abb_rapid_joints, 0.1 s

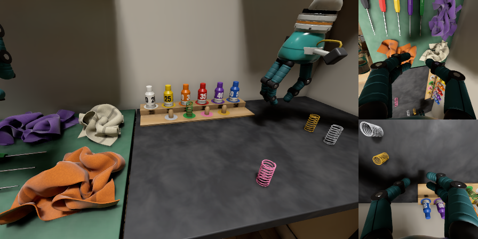R joints 69 84 -54 105 84 -76 -50, 495 -363 92, 13 1 -99, 1 100 1, 33, tips 0 -26 146, 12 25 146, -12 25 147. L joints 115 73 -89 132 -101 73 84, 445 160 182, 34 -2 -94, 94 -6 34, 30, tips 0 24 145, 12 -24 146, -12 -23 146. Torso joints 431. Base. Head -14 29. Camera 191 -22 233, 85 -22 -48, -25 -97 0
T_ROB_R: MoveAbsJ [68.9,84.2,-53.7,105.4,83.8,-76.4,-50.1], vmax, fine, tool0;
T_ROB_R: g_MoveTo 33.4;
T_ROB_R: Set_thumb [0.0,-25.8,145.9];
T_ROB_R: Set_index [11.5,24.6,146.4];
T_ROB_R: Set_middle [-11.5,24.9,146.7];
T_ROB_L: MoveAbsJ [115.1,73.4,-88.6,132.4,-101.3,73.3,83.6], vmax, fine, tool0;
T_ROB_L: g_MoveTo 29.8;
T_ROB_L: Set_thumb [0.0,23.7,145.3];
T_ROB_L: Set_index [11.5,-23.5,146.3];
T_ROB_L: Set_middle [-11.5,-22.9,146.2];
Set_torso [431.0];
Set_base [0.0,0.0,0.0];
Set_head [-14.2,28.6];

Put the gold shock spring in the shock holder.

T_ROB_R: MoveAbsJ [64.4,90.1,-52.6,105.5,86.7,-72.5,-55.6], vmax, fine, tool0;
T_ROB_R: g_MoveTo 32.9;
T_ROB_R: Set_thumb [0.0,-26.6,145.4];
T_ROB_R: Set_index [11.5,23.8,146.5];
T_ROB_R: Set_middle [-11.5,25.5,146.7];
T_ROB_L: g_MoveTo 29.6;
T_ROB_L: Set_thumb [0.0,23.6,145.4];
T_ROB_L: Set_index [11.5,-23.2,146.3];
T_ROB_L: Set_middle [-11.5,-22.8,146.2];
Set_base [0.1,-0.1,0.0];
